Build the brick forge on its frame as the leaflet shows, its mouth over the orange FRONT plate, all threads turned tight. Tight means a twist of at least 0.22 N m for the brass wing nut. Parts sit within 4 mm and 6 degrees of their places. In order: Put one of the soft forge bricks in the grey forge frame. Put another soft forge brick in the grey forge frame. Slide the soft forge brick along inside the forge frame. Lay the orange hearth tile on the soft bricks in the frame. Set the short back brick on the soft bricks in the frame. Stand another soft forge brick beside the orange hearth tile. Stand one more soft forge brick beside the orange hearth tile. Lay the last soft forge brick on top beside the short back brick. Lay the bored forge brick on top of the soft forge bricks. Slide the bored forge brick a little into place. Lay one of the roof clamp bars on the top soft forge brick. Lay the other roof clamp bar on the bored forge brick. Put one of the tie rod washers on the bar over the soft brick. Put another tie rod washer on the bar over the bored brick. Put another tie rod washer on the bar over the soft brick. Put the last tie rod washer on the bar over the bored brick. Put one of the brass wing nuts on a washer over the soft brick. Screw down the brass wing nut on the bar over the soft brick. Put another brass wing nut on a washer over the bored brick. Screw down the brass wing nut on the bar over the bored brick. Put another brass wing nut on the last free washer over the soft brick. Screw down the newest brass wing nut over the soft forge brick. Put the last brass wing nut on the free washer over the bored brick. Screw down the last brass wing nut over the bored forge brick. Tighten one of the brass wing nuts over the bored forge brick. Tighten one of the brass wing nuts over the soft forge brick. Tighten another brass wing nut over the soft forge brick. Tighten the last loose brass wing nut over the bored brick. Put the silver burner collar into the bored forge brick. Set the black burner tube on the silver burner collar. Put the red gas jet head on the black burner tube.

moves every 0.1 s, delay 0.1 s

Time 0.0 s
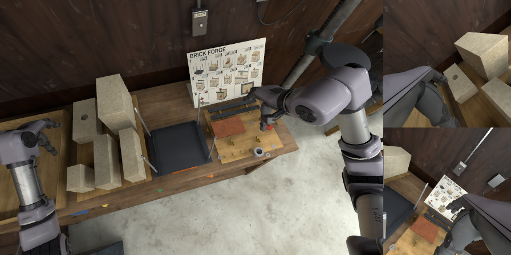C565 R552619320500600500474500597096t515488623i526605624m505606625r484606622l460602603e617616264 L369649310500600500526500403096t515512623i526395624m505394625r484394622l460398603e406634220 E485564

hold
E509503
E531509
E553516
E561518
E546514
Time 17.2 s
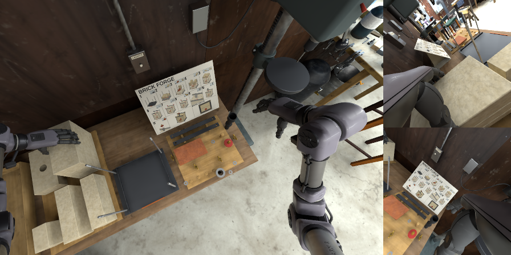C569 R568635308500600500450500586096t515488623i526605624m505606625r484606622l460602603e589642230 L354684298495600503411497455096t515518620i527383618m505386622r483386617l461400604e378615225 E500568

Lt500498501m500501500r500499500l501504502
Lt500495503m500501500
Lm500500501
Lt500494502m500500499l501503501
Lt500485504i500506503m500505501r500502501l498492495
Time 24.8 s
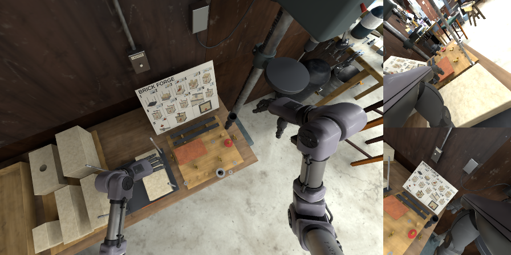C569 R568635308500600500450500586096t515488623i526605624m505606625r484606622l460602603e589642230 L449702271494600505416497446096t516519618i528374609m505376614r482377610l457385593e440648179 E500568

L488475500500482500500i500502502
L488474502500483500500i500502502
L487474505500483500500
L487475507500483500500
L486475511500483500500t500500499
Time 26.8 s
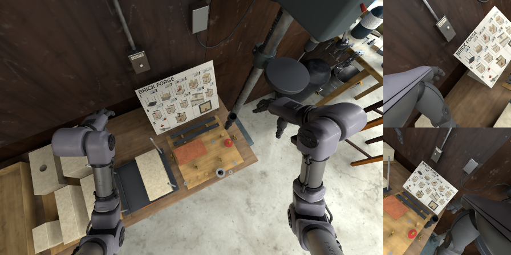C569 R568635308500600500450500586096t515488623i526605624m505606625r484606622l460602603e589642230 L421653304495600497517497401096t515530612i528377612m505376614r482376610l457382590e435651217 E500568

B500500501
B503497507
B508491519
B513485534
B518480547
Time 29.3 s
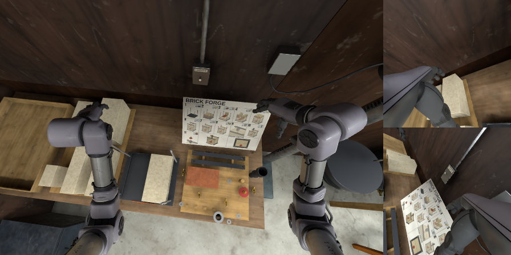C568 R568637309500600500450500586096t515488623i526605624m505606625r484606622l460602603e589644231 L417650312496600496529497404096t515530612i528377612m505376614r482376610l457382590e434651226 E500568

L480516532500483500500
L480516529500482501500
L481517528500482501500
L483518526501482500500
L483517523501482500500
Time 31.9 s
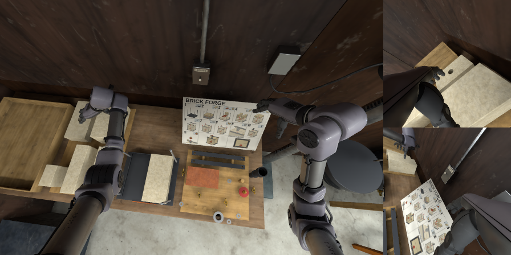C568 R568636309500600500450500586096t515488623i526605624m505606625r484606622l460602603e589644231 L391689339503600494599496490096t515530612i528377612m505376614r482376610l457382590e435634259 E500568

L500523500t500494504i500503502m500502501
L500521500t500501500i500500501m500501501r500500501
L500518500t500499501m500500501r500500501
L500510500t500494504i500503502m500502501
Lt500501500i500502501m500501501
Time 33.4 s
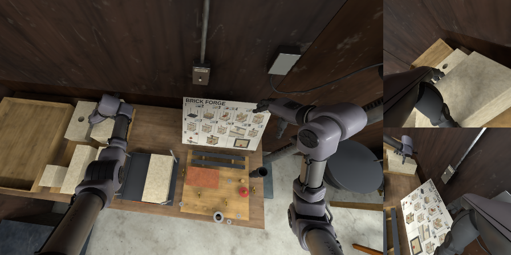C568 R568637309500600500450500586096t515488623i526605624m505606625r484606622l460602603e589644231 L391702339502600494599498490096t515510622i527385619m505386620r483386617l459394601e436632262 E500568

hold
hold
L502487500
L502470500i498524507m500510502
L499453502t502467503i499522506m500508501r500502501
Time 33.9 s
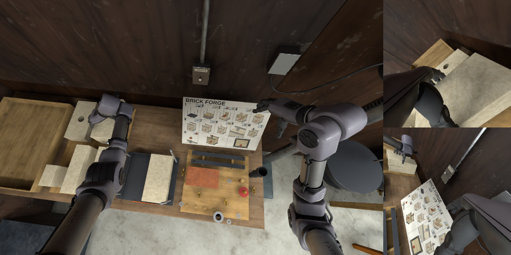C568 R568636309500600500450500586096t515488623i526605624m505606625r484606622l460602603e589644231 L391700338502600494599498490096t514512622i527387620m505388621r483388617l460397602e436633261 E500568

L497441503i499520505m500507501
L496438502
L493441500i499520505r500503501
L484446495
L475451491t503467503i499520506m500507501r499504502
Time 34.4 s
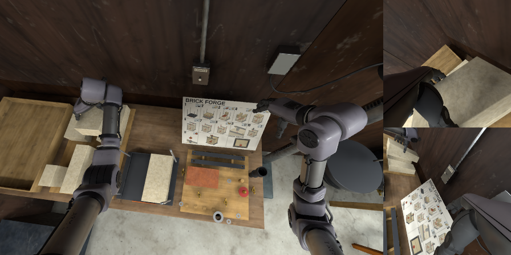C568 R568636309500600500450500586096t515488623i526605624m505606625r484606622l460602603e589644231 L390671337503600494599496490096t514512622i527387620m505388621r483387617l460397602e433634259 E500568

L465459485
L459469482
L455475479i499522506r499506502
L454477479
L455477480
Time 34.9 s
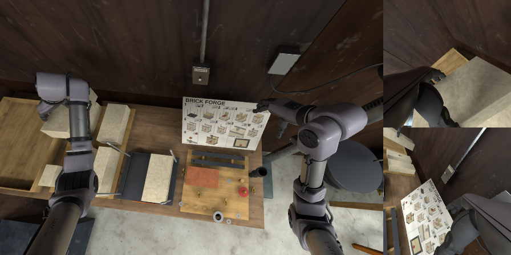C568 R568636309500600500450500586096t515488623i526605624m505606625r484606622l460602603e589644231 L369655327503600494599496490096t515511622i527386620m505387621r483387618l460397602e417633255 E500568

L456478479t502467502i499522506r499506502
L454477478
L455479479i499522506r499506502
L456479480i499522506r499506502
L458479479i499522506r499506502
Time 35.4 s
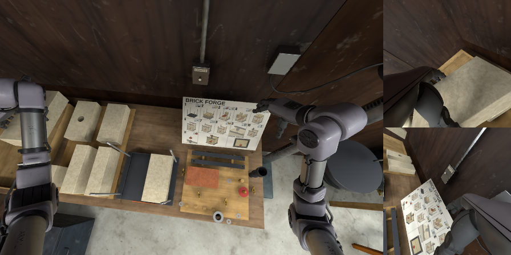C568 R568636309500600500450500586096t515488623i526605624m505606625r484606622l460602603e589644231 L345645316503600494599496490096t515511622i527386620m505387621r483387618l460397602e395626244 E500568

L465481483501500501500t501467502i499522506r499506502
L475486488i499522506r499507502
L487492495i499522506r499507502
L495495499i499522506m500507501r499507502
Li499522506r499506502
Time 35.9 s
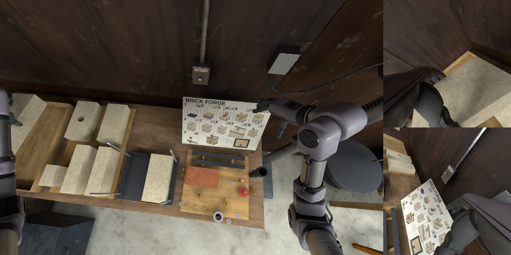C568 R568637309500600500450500586096t515488623i526605624m505606625r484606622l460602603e589644231 L331639309503600494599496490096t515510623i527386620m505387621r483387617l460397602e381617236 E500568

Li499522506r499506502
Li499522506r499506502
Li500522506r499507502
Li500522506r499507502
L498496501i500522506r499507502
Li500522506r499506502
Li500521506r499506502
Lt500466502i500521506r499506502
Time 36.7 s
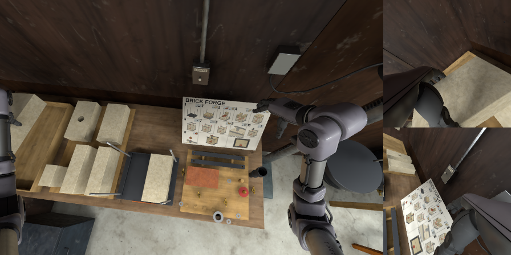C568 R568636309500600500450500586096t515488623i526605624m505606625r484606622l460602603e588644231 L331639309503600494599497490096t515510623i527386620m505387621r483387617l460397602e381617236 E500568

Li500521506r499507503
Li500521506m500506500r499507503 B498499497
Lt502466502i500521506r499508503 B492495490
Li500521506r499509503 B483489479
Li500521506r499509503 B473483467
Li500521506r499509503 B465478457
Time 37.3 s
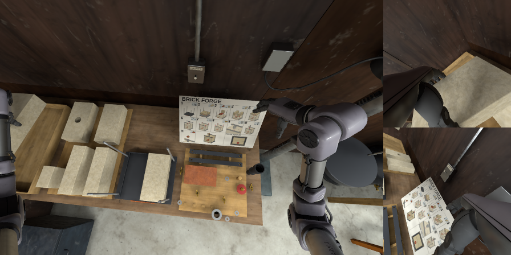C568 R571635308500600500450500587096t515488623i526605624m505606625r484606622l460602603e590643229 L333637310503600494599497489096t514510622i527386620m505386620r483386618l460397602e383616236 E500568

Li500521506r499509503 B458475449
Li500521506r499509503 B452472442
Li500521506r499509503 B448470437
Li500521506r499509503 B445468432
Li500521506r499509503 B443467430
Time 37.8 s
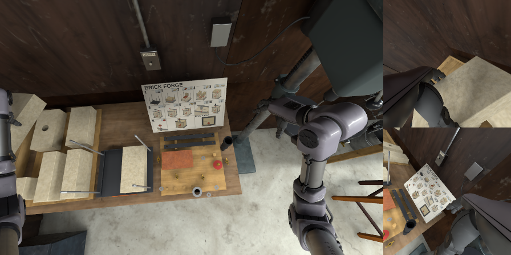C568 R566635309500600500450500587096t515488623i526605624m505606625r484606622l460602603e589642226 L329637310503600494599497490096t515510623i527386620m505386620r483387618l460397602e382615237 E500568

Li500521506r499509503 B443467431
Li500521506r499509503 B444468433
Li500521506r499509503 B448469436
Li500521506r499509503 B453472442
Li500521506r499509503 B460476450
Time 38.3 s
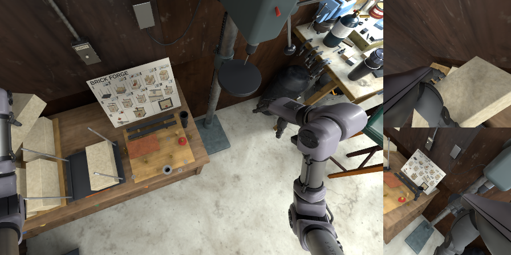C569 R574637302500600500452500588096t515488623i526605624m505606625r484606622l460602603e592645224 L337640309503600494599497487096t515510623i527386620m505386620r483387618l460397602e385618235 E500568

Li500521506r499509503 B467480459
Li500521506r499509503 B475485469
Lt502465502i500521506r499509503 B483490480
Li500521506m500505501r499509503 B493495491
Li500521506r499509503
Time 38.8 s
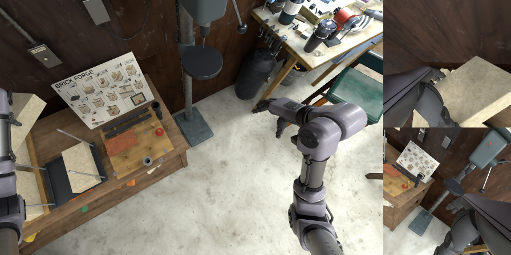C569 R569637306500600500450500587096t515488623i526605624m505606625r484606622l460602603e589644228 L332639308503600494599497489096t515510623i527386620m505386620r483387618l460397602e381617235 E500568

Li500521506r499509503
Li500521506r499509503
Li500521506r499509503
Li501520506r499509503
Li501520506r499509503
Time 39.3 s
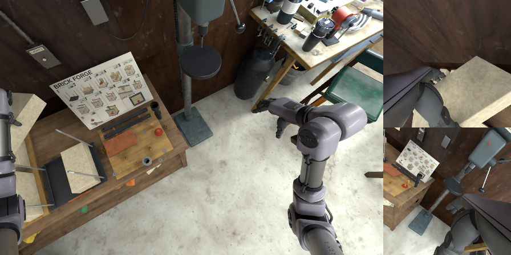C569 R570637309500600500450500587096t515488623i526605624m505606625r484606622l460602603e589644231 L332639311503600494599497489096t515510623i527386620m505386620r483387618l460397602e382617238 E500568

Li501520506r499510503
Li501520506r498510503
Li501520506r498510503
L500497500i501520506r498509503
L503504492500497500500i501520506r498509503
L506514482500493500500i501520506r498510503
L510523472501490500500i501520506r498510503
L513527466501488500500t501464502i501520506r498510503
L514529464500487500500i501520506r498510503
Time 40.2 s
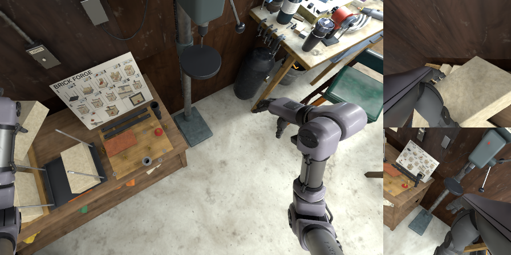C569 R570637309500600500450500587096t515488623i526605624m505606625r484606622l460602603e589644231 L335644305503600494600497496096t515510623i527386620m505386620r483387618l460397602e379618228 E500568

L514530465500486500500i501520506r498510503
L513529465501486499500i501520506r498510503
L513529464501487499500i501520506r498510503
L513529463500487500500i501520506r498510503
L514531463500486500500i501520506r498510503
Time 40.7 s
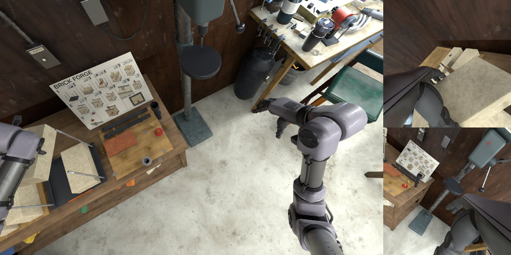C569 R569637309500600500450500587096t515488623i526605624m505606625r484606622l460602603e589644231 L343664283504600496597497523096t515510623i527386620m505386620r483387618l460397602e374615208 E500568

L514530464500487500500i501520506r498510503
L513530463500487499500i501520506r498510503
L509529463500490500500i501520506r498510503
L503527460499493500500i501520506r498510503
L499526458499496500500i501520506r498510503
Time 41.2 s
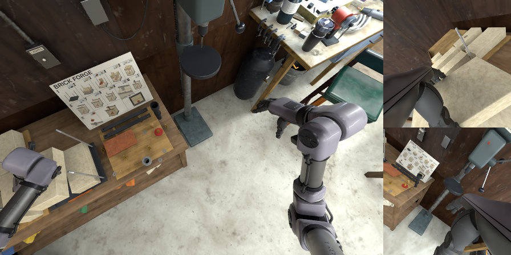C569 R570637309500600500450500587096t515488623i526605624m505606625r484606622l460602603e589644231 L350682263505600497589497546096t515510623i527386620m505386620r483387618l460397602e374614195 E500568

L494522459500499501500i501520506r498510503
L494518465500500501500i501519506m500506501r498510503
L495513474i501519506r498510503
L497506487i502519506r498510504
Li502519506r498510504
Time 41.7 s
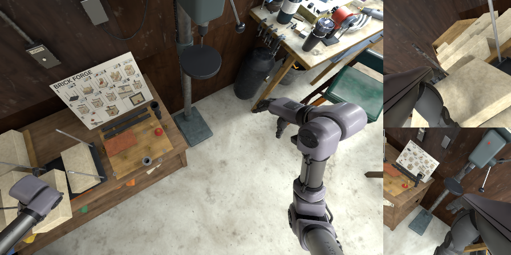C569 R570637309500600500450500587096t515488623i526605624m505606625r484606622l460602603e589644231 L349695243504600497587498549096t515510623i527386620m505386620r483387618l460397602e371605185 E500568

L499497501500500501500i502519506r498511504
Li502519506r498512504
Li502519506r498513504
Lt501463502i502519506r498513504
L500500500502500503500i502519506r498512504
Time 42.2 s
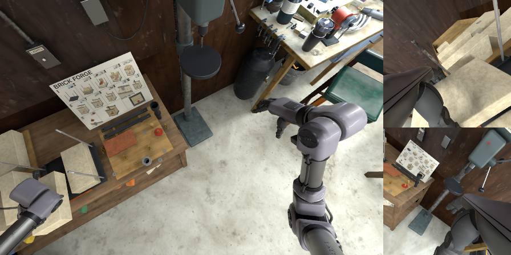C569 R570637309500600500450500587096t515488623i526605624m505606625r484606622l460602603e589644231 L348695241504600496587498549096t515510623i527386620m505386620r483387618l460397602e371605184 E500568

L501504498505500506500i502519506r498512504
L501510498506500506500i502519506r498513504
L500515499505501505500i502519506r498513504
L500518500i502519506r498513504
L500520500i502519506r498513504
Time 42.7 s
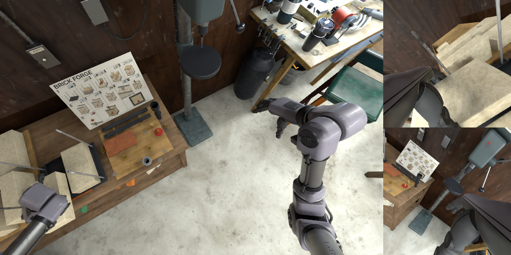C569 R570637309500600500450500587096t515488623i526605624m505606625r484606622l460602603e589644231 L348700241497600503588501548096t515510623i527386620m505386620r483387619l460397602e379615178 E500568

L500517501i502519506r498513504
L500514501i502518506r498513504
L500510501t502463502i502518506r498513504
L501507501i502518506r498513504
L501503501i502518506r498513504
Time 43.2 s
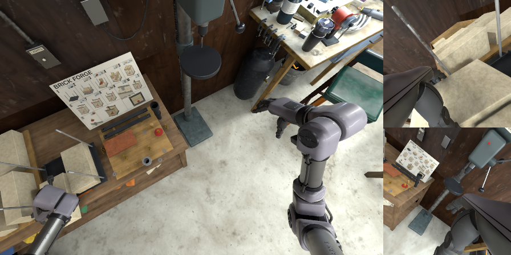C569 R570637309500600500450500587096t515488623i526605624m505606625r484606622l460602603e589644231 L349710241496600504588502548096t515510623i527386620m505386620r483387619l460397602e389627179 E500568

Li502518505r498513504l500501501
Li502518505r498513504
Li502518505r498513504
Li502517505r498513504
L500497502501499503500i502517505r498513504
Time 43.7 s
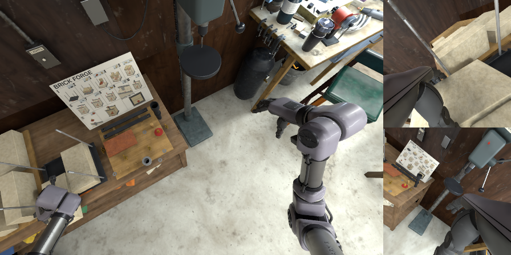C569 R570637309500600500450500587096t515488623i526605624m505606625r484606622l460602603e589644231 L349712241496600504588502548096t515510623i527386620m505386620r483387619l460398603e391628179 E500568

L501497503502498505500i502517505r497513504
L502500502i502517505r497513504
L500502500i503517505r497513504
L499503500501500501500i503517505r497513504
L500502501500500502500i503517505r497513504
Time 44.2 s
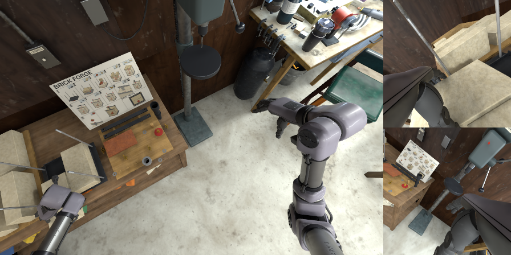C569 R570637309500600500450500587096t515488623i526605624m505606625r484606622l460602603e589644231 L350713241492600505587504550096t515511623i527386620m505386620r483387619l460398603e394631180 E500568

L501501501500500503500i503517505r497513504
L500501501i503517505r497513504
L499502501i503517505r497513504
L499501501i503517505r497513504
L500497500i503517505r497513504
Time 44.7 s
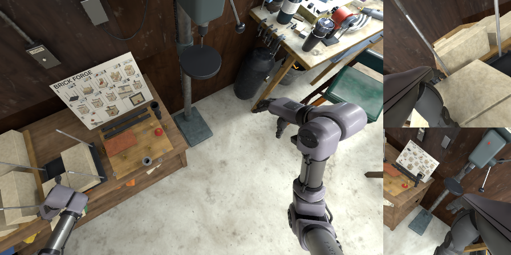C569 R569637309500600500450500587096t515488623i526605624m505606625r484606622l460602603e589644231 L349715242490599505587506549096t514511623i527386620m505386620r483387619l460398603e396633180 E500568

Lt503462502i503517505r497513504l500501500
Li503517505r497513504
Li503516505r497513504
Li503516505r497513504l499498499
Li503516505r497513504l499498499
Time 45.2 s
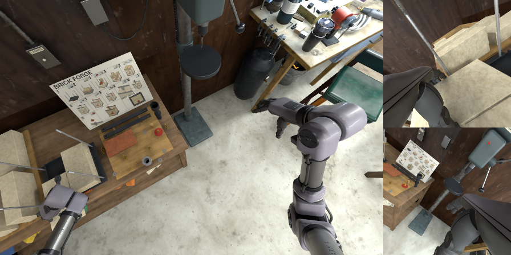C569 R570637309500600500450500587096t515488623i526605624m505606625r484606622l460602603e589644231 L350715242490599505587506549096t515511623i527386620m505386620r483387619l461400604e396633180 E500568

L499500501t501481503i502508503m500503501r498506502l499499499
Lt500501500i500501500m500501500r500501500l500501501
L500500500i500499500m500499500r500500499l500501500
Lt500501499i500500499m500499499r500500499l499498499
L501499500i500499499r500499499l500499500
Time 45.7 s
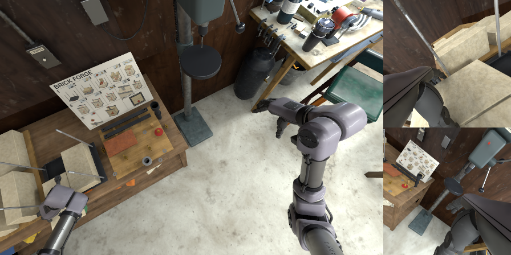C569 R569637309500600500450500587096t515488623i526605624m505606625r484606622l460602603e589644231 L349715242490599506587506549096t515514622i527385619m505386620r483386618l461400604e396633180 E500568

Lt500500499i500499499m500499499r500499500
L501490499t500505497i501495496m500495496r499495497l500498499
L504476496t500515494i501493494m500491493r499492494l499494496
L511471487499501499500t500501501i499505503m500503503r501507503l500502501
L524476474498503496500t500492504i499511507m500510507r501513507l501506504
